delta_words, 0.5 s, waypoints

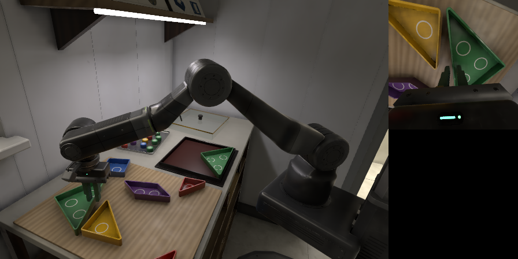R -292 506 543, 0 100 0, -100 0 -1, 16. Base. Camera 548, 2 42 91, 100 -6 0

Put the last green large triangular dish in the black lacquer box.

R right 0 tipaway 0 close 16 B500500500
